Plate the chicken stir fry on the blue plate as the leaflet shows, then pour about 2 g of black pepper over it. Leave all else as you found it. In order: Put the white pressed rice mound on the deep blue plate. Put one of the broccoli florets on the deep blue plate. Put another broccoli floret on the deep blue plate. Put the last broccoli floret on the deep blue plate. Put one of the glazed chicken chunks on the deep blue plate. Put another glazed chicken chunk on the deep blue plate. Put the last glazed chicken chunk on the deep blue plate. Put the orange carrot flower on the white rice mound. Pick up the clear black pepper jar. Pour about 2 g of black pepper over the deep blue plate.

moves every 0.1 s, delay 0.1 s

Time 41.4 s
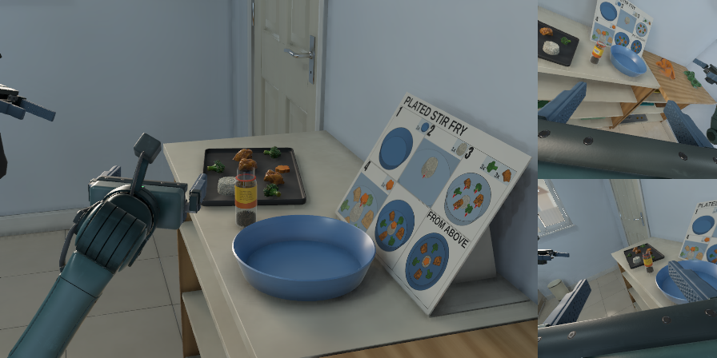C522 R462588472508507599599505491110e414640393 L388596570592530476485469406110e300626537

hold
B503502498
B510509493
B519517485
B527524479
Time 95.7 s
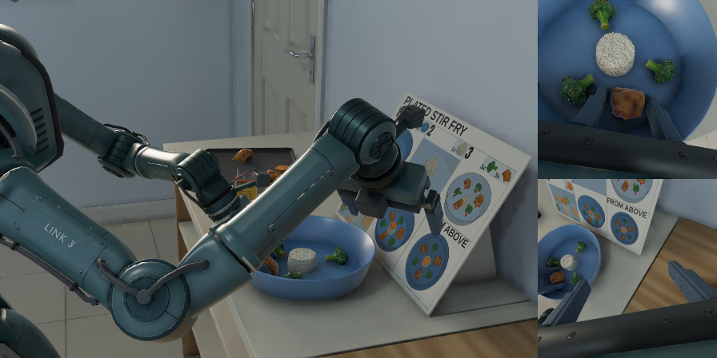C522 R545603469534577555585500448110e469602413 L501654523557582490482500402056e423621586

hold
L497489501500498500500
L493477502500496499500
L489464505500494499500
L488457510500493500506
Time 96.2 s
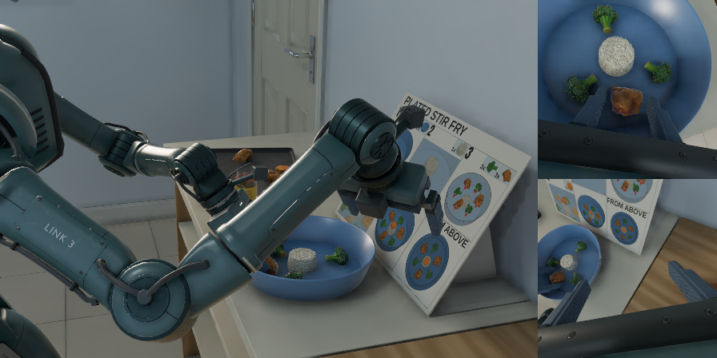C522 R545603469534577555585500448110e469602413 L499647524558581492486500401056e424619587

L491454520500492500500
L494456530500492499500e506478520
L498459539500492499500e503471528
L501462544500492500500
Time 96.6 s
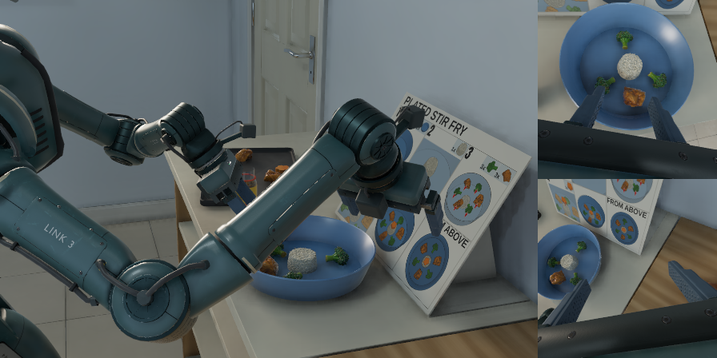C522 R545603469533577555585500448110e469603413 L496626536560580499499500400062e427611595

L502465546500491500500
L502468548500491499500
L502473550501491499500
L503477554501490499500
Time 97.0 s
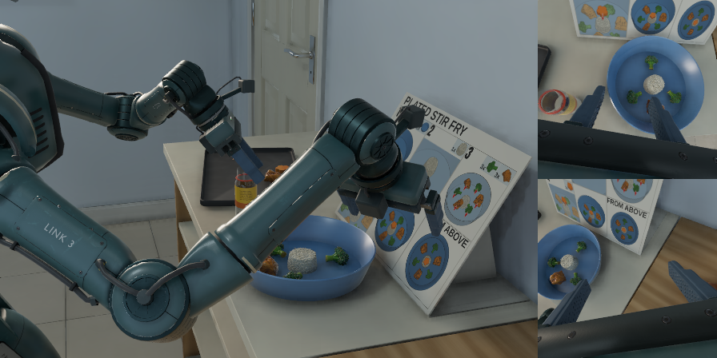C522 R545603469533577555585500448110e469602413 L496614553560580506510499400062e423603605

L503484556500490499500
L503490557500489499500
L502498558500489499500
L502505558501489499500
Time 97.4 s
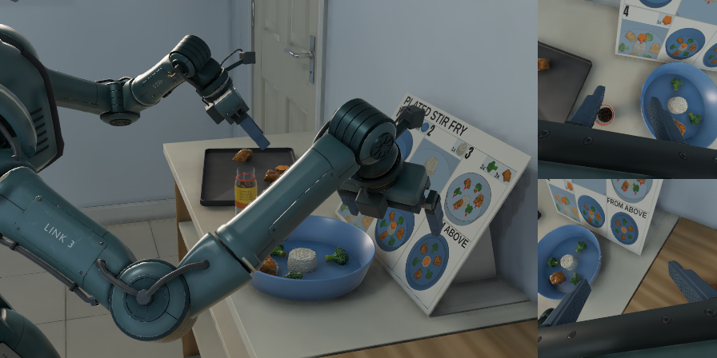C522 R545603469534577555585500448110e469602413 L497608579559579516527499404062e415599614

L502512557501489499500
L503518555501489499500
L502526552500490499500
L502530549500491499500
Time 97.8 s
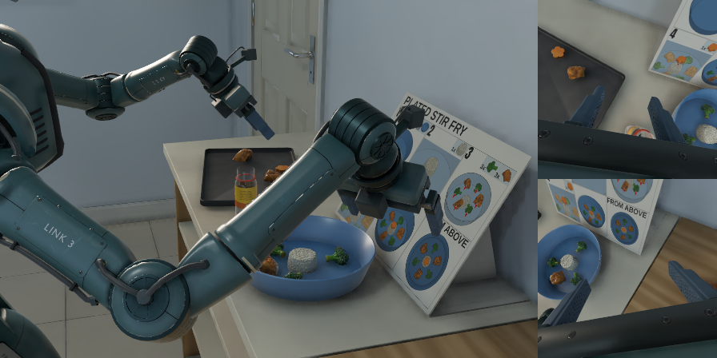C522 R545603469534577555585500448110e469602413 L498616603557578526541500409062e404600620

L502534546501491499500
L502536544501491499500
L501537542501492499500
L501536539500493499500
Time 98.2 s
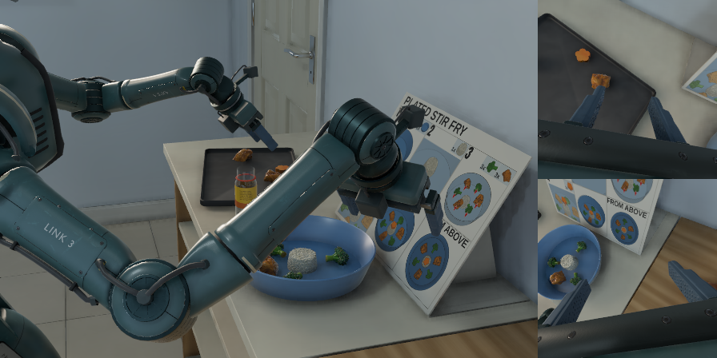C522 R545603469534577555585500448110e469602413 L498629620555577533551500414062e398603621

L501528531500494499500
L501519522501496499500
L501509510501498499500
L500504503500499500500
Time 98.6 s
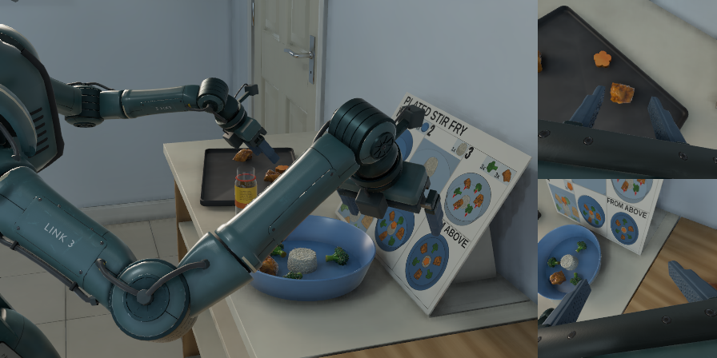C522 R545603469534577555585500448110e469602413 L499639631553576537557500418062e396605621

hold
hold
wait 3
L500500499
hold
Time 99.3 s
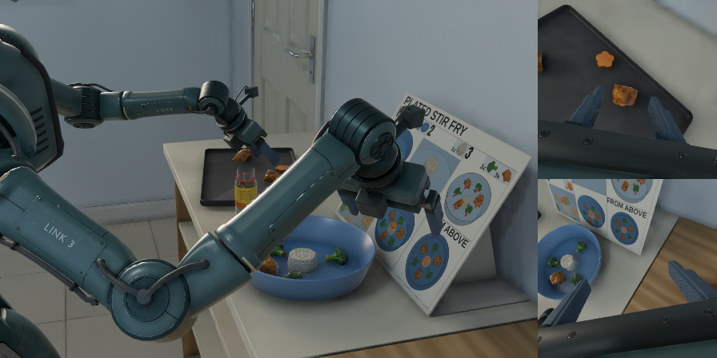C522 R545603469534577555585500448110e469602413 L499640632553576537557500418062e396605621

hold
hold
L503509502
L507519504
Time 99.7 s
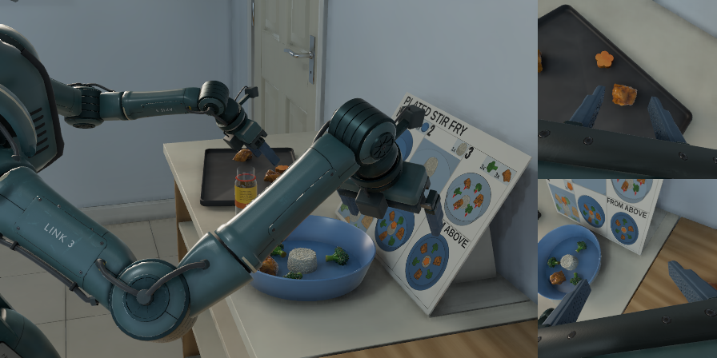C522 R545603469534577555585500448110e469602413 L499641632553576537558500418062e396605620

L510527505
L510527505
L507522505
L504515503
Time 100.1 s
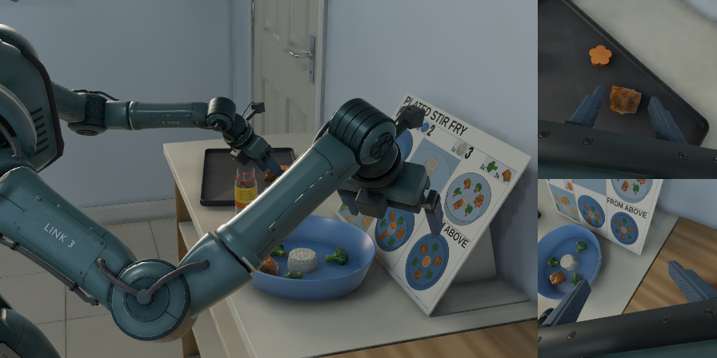C522 R545603469534577555585500448110e469602413 L503651634553577537557500418062e399609617

L502508502
hold
hold
L500499500500500500493
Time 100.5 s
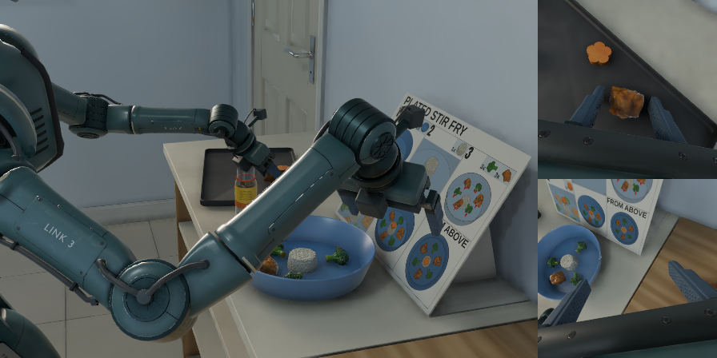C522 R545603469534577555585500448110e469602413 L503653634553576537557500418062e400609617

hold
L500500500500500500493
L500500500500500500493
L500500500500500500493
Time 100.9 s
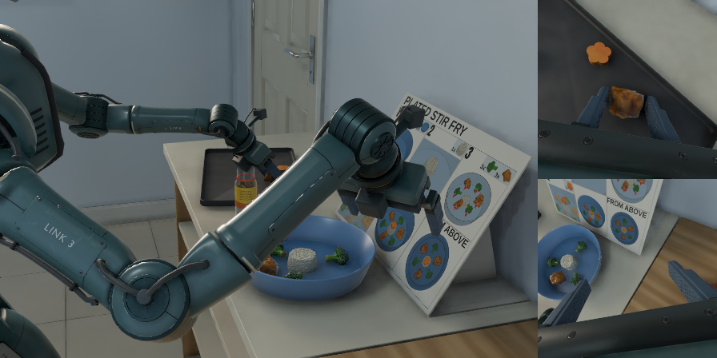C522 R545603469534577555585500448110e469602413 L503653634553576537557500418048e400609617

L500500500500500500493
L500500500500500500493
hold
L500499500
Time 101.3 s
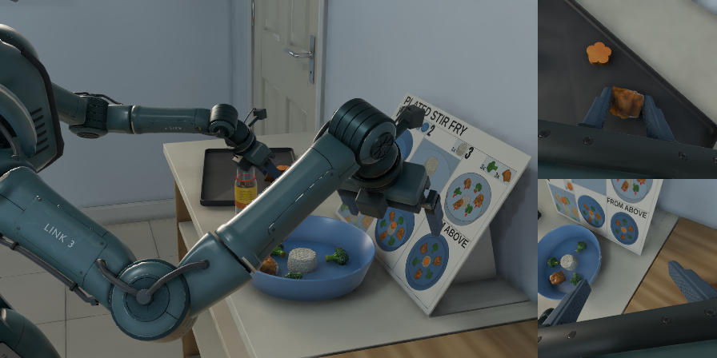C522 R545603469534577555585500448110e469602413 L503653634553576537557500418043e400609617

L500492500
L500482500500500500493
L500470500500500500504
L500463500
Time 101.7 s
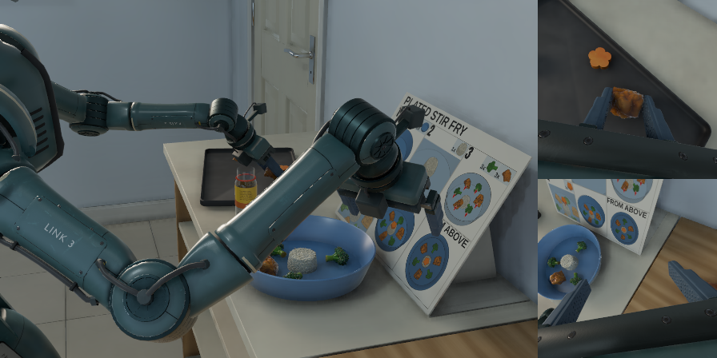C522 R545603469534577555585500448110e469602413 L503644634553576537557500418042e400607618

L500466500
L500475500
L500486500
hold
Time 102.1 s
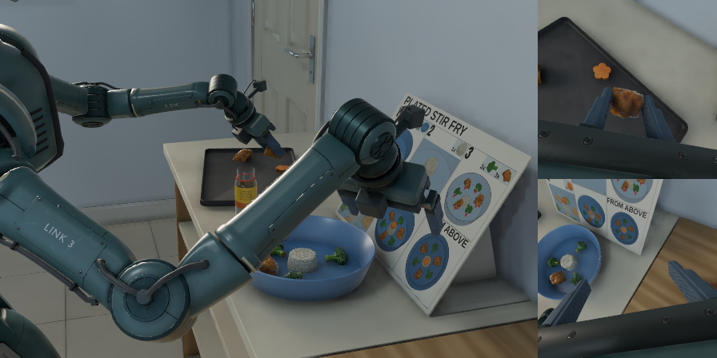C522 R545603469534577555585500448110e469602413 L503635634553577537557500418042e401603620

hold
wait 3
L500501500
hold
hold
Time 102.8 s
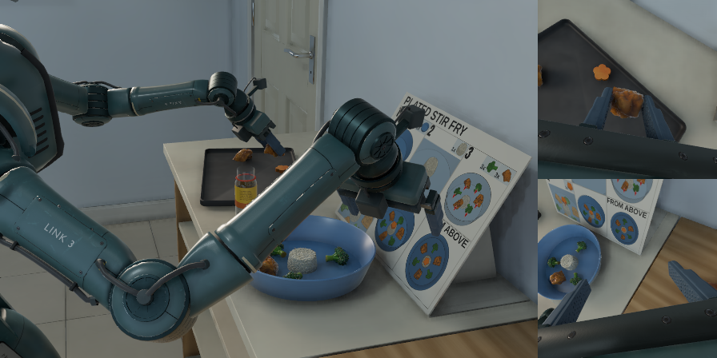C522 R545603469534577555585500448110e469602413 L503636634553577537557500418042e401603619

hold
L507500490500502500500
L515500479500505500500
L523499466501507500500
L529499457501509499500
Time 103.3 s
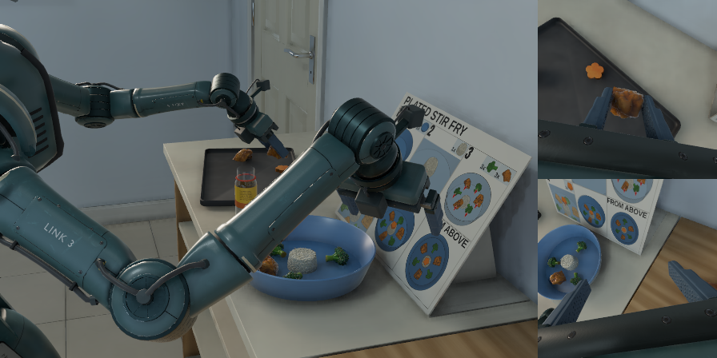C522 R545603469534577555585500448110e469602413 L507636629554577535554500416042e406604617

L531499451500511499500
L530499448500512500500
L527499447500512500500
L525499445500512500500
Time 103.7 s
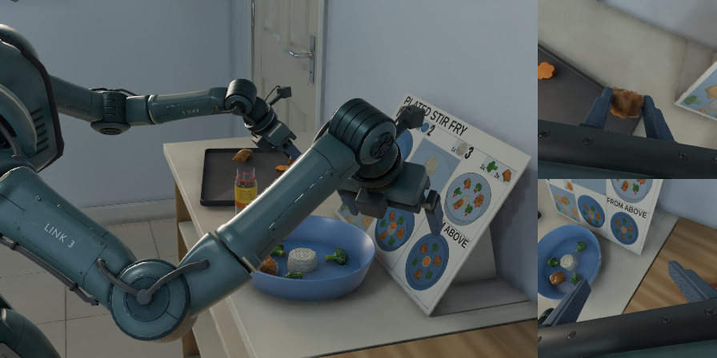C522 R545603469534577555585500448110e469602413 L520635608559576526540500408042e417606608

L523499444500511500500
L520499443500512500500
L517499442500512499500
L514499442500512499500
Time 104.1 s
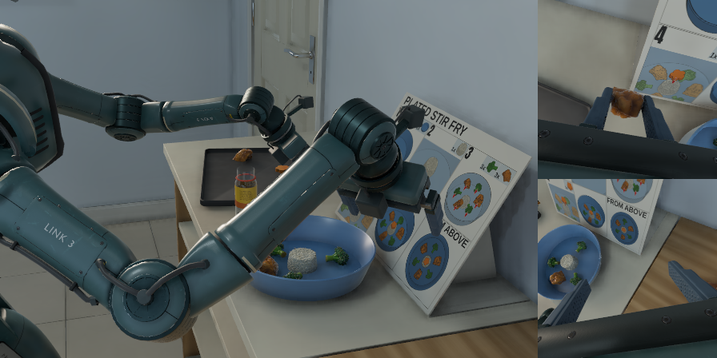C522 R545603469534577555585500448110e469602413 L530635581563576514521500402042e427606599

L510500441500512500500
L507500441500512500500
L504499441500512500500
L501499439500512500500
